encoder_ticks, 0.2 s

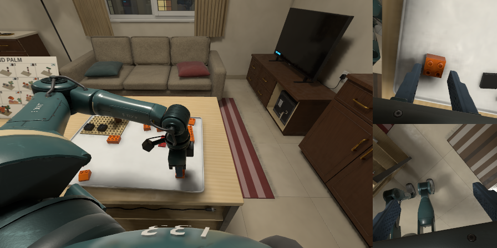R joints -21 134 30 112 -51 77 -143, 392 -279 273, 0 0 -100, 0 -100 0, 110. L joints 78 60 -93 130 -104 83 10, 338 210 49, 1 -1 -100, 87 49 1, 40. Torso joints 358. Base. Head 31 41. Camera 102 43 494, 65 39 -66, 51 -86 0
1811,3578,2385,3319,1470,2926,420,110,2936,2730,986,3525,865,2989,2162,40,358,0,0,2048,2401,2515

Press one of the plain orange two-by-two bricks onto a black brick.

1811,3577,2385,3319,1470,2926,419,110,2935,2728,987,3525,865,2987,2162,40,358,0,0,2048,2399,2515
